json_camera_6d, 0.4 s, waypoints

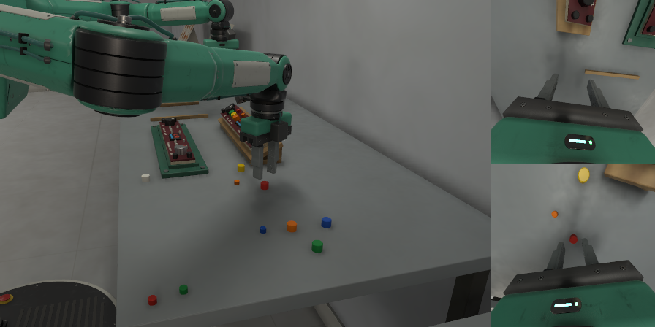R 41 14 866, -1 93 37, 69 -26 67, 35. L -81 -292 1359, 0 93 38, -98 8 -20, 60. Base. Camera 1179, 0 -93 -37
{"right": {"position": [0.041, 0.014, 0.866], "rotation": [-0.720, -0.269, 0.639, 0.693, -0.261, 0.672], "gripper": 0.035}, "left": {"position": [-0.081, -0.292, 1.359], "rotation": [0.214, 0.369, -0.905, -0.977, 0.079, -0.198], "gripper": 0.060}, "base": [0.000, 0.000, 0.000]}

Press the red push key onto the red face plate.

{"right": {"position": [0.042, 0.019, 0.868], "rotation": [-0.715, -0.261, 0.649, 0.699, -0.257, 0.667], "gripper": 0.035}, "left": {"position": [-0.081, -0.292, 1.359], "rotation": [0.214, 0.370, -0.904, -0.977, 0.079, -0.198], "gripper": 0.060}, "base": [0.000, 0.000, 0.000]}
